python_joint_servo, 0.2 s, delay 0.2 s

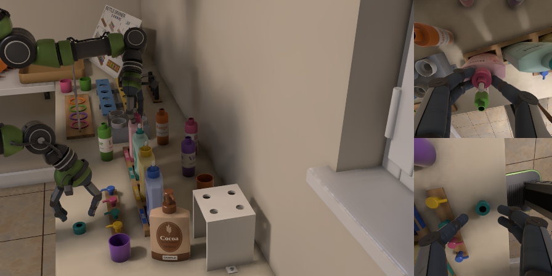R joints -12 -20 105 -14 -48 -157, 390 -173 62, -2 0 -100, -100 8 2, 52, tips 0 -35 145, 12 34 146, -12 34 147. L joints 1 25 70 37 -108 74, 594 171 160, 1 2 -100, -37 -93 -2, 23, tips 0 20 144, 12 -21 147, -12 -20 146. Torso joints 837. Base. Camera 432 -1274 812, 24 86 -45, 96 -27 0
right.servo_j([-0.217, -0.341, 1.830, -0.249, -0.845, -2.743])
right.gripper.move(0.052)
right.move_thumb(0.000, -0.035, 0.145)
right.move_index(0.012, 0.034, 0.146)
right.move_middle(-0.012, 0.034, 0.147)
left.servo_j([0.020, 0.435, 1.220, 0.649, -1.883, 1.300])
left.gripper.move(0.023)
left.move_thumb(0.000, 0.020, 0.144)
left.move_index(0.012, -0.021, 0.147)
left.move_middle(-0.012, -0.020, 0.146)
torso.move(0.837)
base.move(0.000, 0.000, 0.000)

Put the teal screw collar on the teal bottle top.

right.servo_j([-0.217, -0.343, 1.831, -0.249, -0.845, -2.742])
left.servo_j([0.013, 0.455, 1.190, 0.622, -1.945, 1.195])
left.gripper.move(0.008)
left.move_thumb(0.000, -0.009, 0.129)
left.move_index(0.012, 0.006, 0.135)
left.move_middle(-0.012, 0.005, 0.135)
